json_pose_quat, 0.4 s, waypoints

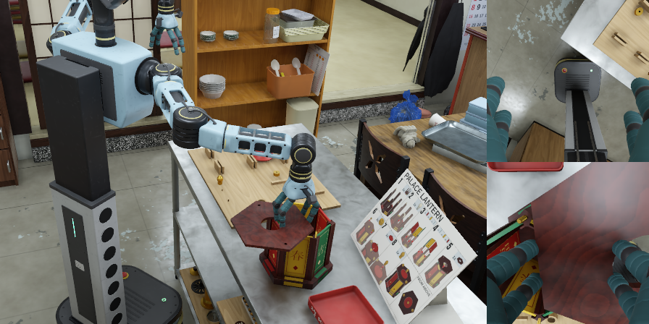R 33 -741 241, 0 -1 -100, -82 57 -1, 64, tips 19 -33 130, 19 48 132, -19 48 131, -19 -33 131. L 440 92 442, 0 0 -100, 0 -100 0, 112, tips 19 66 131, 19 -66 131, -19 -66 131, -19 66 131. Base. Camera -1047 -1258 1126, 72 47 -52, 57 -82 5
{"right": {"position": [0.033, -0.741, 0.241], "rotation": [0.001, -0.464, 0.886, -0.003], "gripper": 0.064, "thumb": [0.019, -0.033, 0.130], "index": [0.019, 0.048, 0.132], "middle": [-0.019, 0.048, 0.131], "ring": [-0.019, -0.033, 0.131]}, "left": {"position": [0.440, 0.092, 0.442], "rotation": [0.001, -1.000, 0.000, 0.001], "gripper": 0.112, "thumb": [0.019, 0.066, 0.131], "index": [0.019, -0.066, 0.131], "middle": [-0.019, -0.066, 0.131], "ring": [-0.019, 0.066, 0.131]}, "base": [0.000, 0.000, 0.000]}

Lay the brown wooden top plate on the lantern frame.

{"right": {"position": [0.143, -0.760, 0.239], "rotation": [-0.001, -0.464, 0.886, -0.002], "gripper": 0.050, "thumb": [0.019, -0.017, 0.127], "index": [0.019, 0.018, 0.129], "middle": [-0.019, 0.015, 0.127], "ring": [-0.019, -0.003, 0.122]}, "left": {"position": [0.441, 0.092, 0.442]}}
